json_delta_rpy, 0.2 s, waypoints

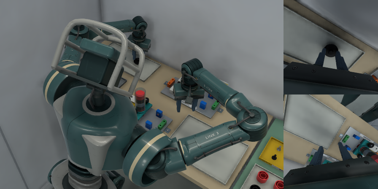R 379 -88 164, -1 0 -100, -78 62 0, 49. L 560 369 36, 0 2 -100, 42 -91 -2, 32. Base. Camera -390 -606 1192, 49 49 -72, 71 -70 1

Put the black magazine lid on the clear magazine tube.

{"right": {"position": {"x": -0.1, "y": 0.3, "z": 0.0}, "rotation": {"roll": -0.2, "pitch": 0.0, "yaw": 0.2}}, "left": {"position": {"x": 0.0, "y": 0.0, "z": -4.0}, "rotation": {"roll": -0.5, "pitch": -0.2, "yaw": -0.2}}, "base": {"forward": 0.4, "left": 0.6, "turn_left": 0.0}}
